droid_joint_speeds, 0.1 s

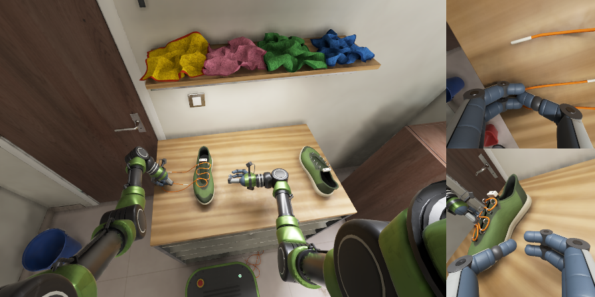R joints 14 2 75 82 -94 27, 545 -115 963, 59 64 -50, 49 -77 -41, 10, tips 0 -14 130, 12 13 131, -12 13 131. L joints 8 28 49 33 -100 56, 586 232 884, 0 0 -100, -42 -91 -1, 0, tips 0 3 128, 12 -3 131, -12 -3 129. Torso joints 790. Base. Camera 108 -11 1787, 59 -9 -80, -15 -99 0

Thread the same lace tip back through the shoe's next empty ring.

[0.00, 0.00, 0.00, 0.00, 0.00, 0.00, 0.92, 0.000, 0.000, 0.000, 0.000, 0.000, 0.000, 0.000, 0.000, 0.000, 0.00, 0.00, 0.00, 0.00, 0.00, 0.00, 0.91, 0.000, 0.042, 0.006, 0.000, -0.032, 0.005, 0.000, -0.029, -0.001, 0.000, 0.000, 0.000, 0.00]
